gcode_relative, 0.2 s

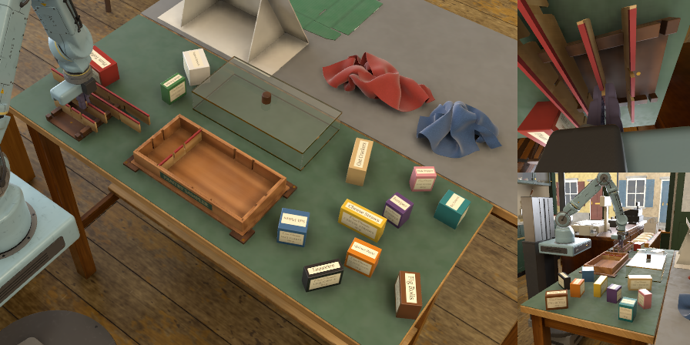R 459 161 39, 0 1 -100, -100 1 0, 3. Base. Camera -273 -897 1219, 53 37 -76, 60 -80 3

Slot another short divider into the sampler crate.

G91 G1 X-0.7 Y-0.6 Z21.9 A0.0 B0.0 C0.0 S0.0
